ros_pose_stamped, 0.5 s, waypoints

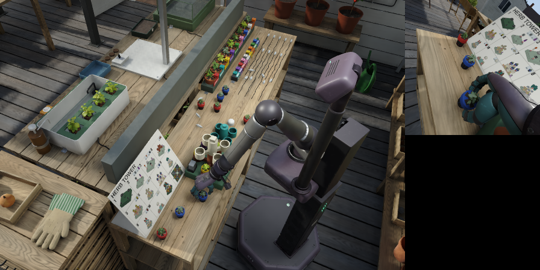R 265 441 52, 0 0 -100, 42 91 0, 49, tips 15 13 124, 24 77 125, 6 78 126, -10 40 66, -21 39 59. Base. Camera -344 1018 1461, 48 -44 -75, -65 -76 3
pose: {position: {x: 0.2652, y: 0.4409, z: 0.0516}, orientation: {x: -0.215, y: -0.977, z: 0.001, w: 0.002}}
gripper: {position: 0.0489}
thumb: {thumb_x: 0.0152, thumb_y: 0.0135, thumb_z: 0.1245}
index: {index_x: 0.0238, index_y: 0.0767, index_z: 0.1253}
middle: {middle_x: 0.0060, middle_y: 0.0781, middle_z: 0.1256}
ring: {ring_x: -0.0099, ring_y: 0.0400, ring_z: 0.0662}
little: {little_x: -0.0212, little_y: 0.0387, little_z: 0.0592}
base: {forward: 0.0000, left: 0.0000, turn_left: 0.000}

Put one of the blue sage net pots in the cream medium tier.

pose: {position: {x: 0.2656, y: 0.4411, z: 0.0476}, orientation: {x: -0.215, y: -0.977, z: 0.000, w: 0.001}}
gripper: {position: 0.0271}
thumb: {thumb_x: 0.0152, thumb_y: 0.0240, thumb_z: 0.1236}
index: {index_x: 0.0238, index_y: 0.0697, index_z: 0.1254}
middle: {middle_x: 0.0060, middle_y: 0.0704, middle_z: 0.1250}
ring: {ring_x: -0.0099, ring_y: 0.0400, ring_z: 0.0642}
little: {little_x: -0.0212, little_y: 0.0397, little_z: 0.0572}
base: {forward: 0.0000, left: -0.0001, turn_left: 0.000}
